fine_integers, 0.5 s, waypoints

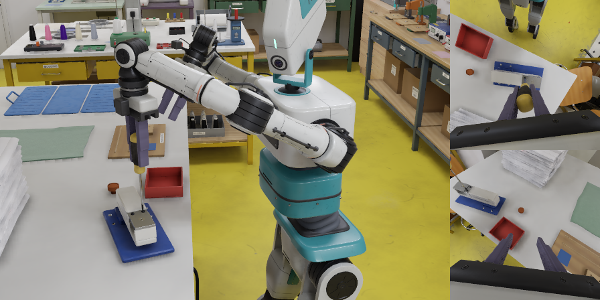R 389 -216 201, 52 16 -84, 29 -96 0, 66. L 521 160 225, 1 0 -100, -39 92 0, 29. Base. Camera 646 1449 791, -23 -89 -39, -97 26 -1
38928,-21580,20101,-29027,-4352,-8556,6556,52120,15990,22502,-6223,30742,-28,2882,0,0,0

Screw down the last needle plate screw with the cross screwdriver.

38907,-21597,20109,-29024,-4349,-8560,6556,52141,15912,22639,-21504,22918,-86,998,-2,2,5
